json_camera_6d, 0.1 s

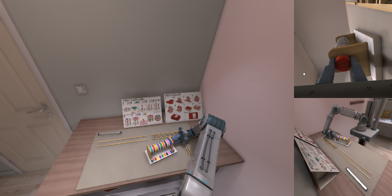R 197 325 748, -92 20 -34, 5 91 41, 32. Base. Camera 739, 0 -87 -50
{"arm": {"position": [0.197, 0.325, 0.748], "rotation": [-0.388, -0.358, 0.849, 0.047, 0.912, 0.407], "gripper": 0.032}, "base": [0.000, 0.000, 0.000]}

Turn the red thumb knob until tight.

{"arm": {"position": [0.197, 0.325, 0.748], "rotation": [-0.388, -0.358, 0.849, 0.047, 0.913, 0.406], "gripper": 0.047}, "base": [0.000, 0.000, 0.000]}
